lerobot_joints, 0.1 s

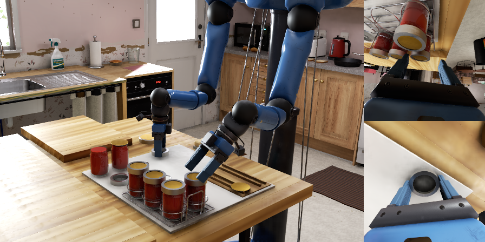R joints -12 10 95 0 -105 -119, 486 -126 26, 0 0 -100, -75 -66 0, 69. L joints 18 26 84 25 -75 -35, 702 323 152, 64 -22 -73, 32 95 0, 76. Torso joints 835. Base. Camera 1488 1167 669, -62 -72 -30, -76 65 1
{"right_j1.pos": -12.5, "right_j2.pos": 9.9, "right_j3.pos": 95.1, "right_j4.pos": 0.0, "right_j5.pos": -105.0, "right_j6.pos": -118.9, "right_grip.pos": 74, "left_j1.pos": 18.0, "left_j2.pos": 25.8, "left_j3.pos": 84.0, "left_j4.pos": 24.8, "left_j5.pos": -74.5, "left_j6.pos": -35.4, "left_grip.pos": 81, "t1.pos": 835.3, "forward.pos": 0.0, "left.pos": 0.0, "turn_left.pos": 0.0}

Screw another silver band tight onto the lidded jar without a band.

{"right_j1.pos": -12.5, "right_j2.pos": 10.4, "right_j3.pos": 98.2, "right_j4.pos": 0.0, "right_j5.pos": -107.6, "right_j6.pos": -120.9, "right_grip.pos": 67, "left_j1.pos": 18.0, "left_j2.pos": 25.7, "left_j3.pos": 84.0, "left_j4.pos": 24.8, "left_j5.pos": -74.6, "left_j6.pos": -35.4, "left_grip.pos": 81, "t1.pos": 835.3, "forward.pos": 0.0, "left.pos": 0.0, "turn_left.pos": 0.0}
